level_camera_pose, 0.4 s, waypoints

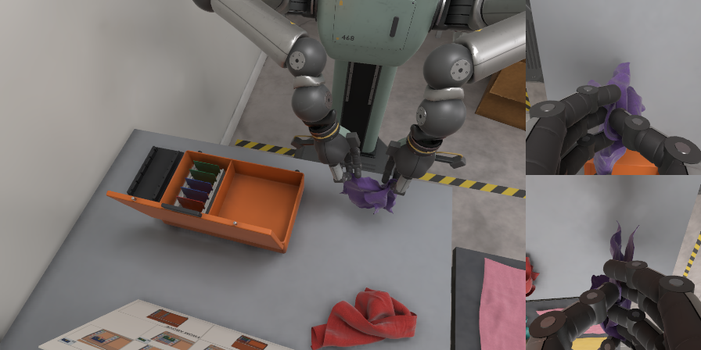R 136 711 467, 37 92 -12, 30 0 95, 0, tips 0 -4 143, 23 1 144, 0 12 148, -23 0 144. L 241 712 436, -10 99 4, -29 1 -96, 0, tips 0 5 142, 23 -3 144, 0 -12 147, -23 -4 144. Base. Camera 896, -7 83 55, 100 9 0
R534678367537592488530500595000t500500500i500500500m500500500r500500500 L560678359490599504471501404000t500500500i500500500m500500500r500500500 B500500500

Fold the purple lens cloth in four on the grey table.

R532675373541590487529501596000t500509496m500489496r500501500 L558675366488599504471501404000t500494497i500499500m500508497 B501500500
